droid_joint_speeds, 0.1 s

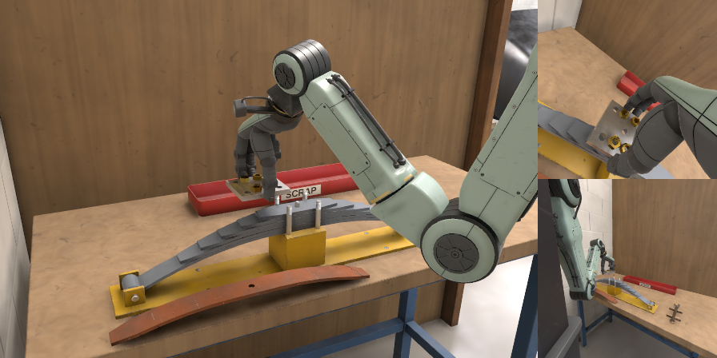R joints -3 12 124 -20 -102 24, 584 -28 190, 2 0 -100, 86 -52 2, 82, tips 19 5 149, 31 106 150, 8 106 150, -13 52 68. Torso joints 734. Base. Camera 85 653 516, 53 -77 -35, -82 -57 0

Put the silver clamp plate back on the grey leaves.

[0.44, -0.19, 0.28, 0.30, -0.01, -0.29, 0.42, 0.000, 0.000, 0.000, 0.000, 0.000, 0.000, 0.000, 0.000, 0.000, 0.000, 0.000, 0.000, 0.000, 0.000, 0.000, 0.00]
